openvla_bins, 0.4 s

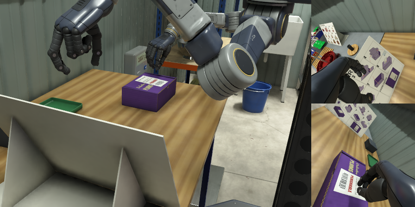R 7 -150 1328, -26 92 28, -57 9 -82, 1, tips 15 39 124, 21 53 126, 4 55 125, -12 52 122, -27 55 110. L -154 -82 665, 0 88 48, 82 -27 51, 50, tips 15 -14 125, 24 -79 125, 6 -79 125, -10 -40 66, -22 -39 59. Base. Camera 1280, 6 -92 -38

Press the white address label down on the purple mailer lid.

121 157 122 127 126 127 0 130 148 120 127 116 124 129 122 126 128 128 128 128 128 128 119 144 84 136 82 95 116 128 126 128 128 129 128 128 129 128 127 128 128 129 128 128 128 128 128
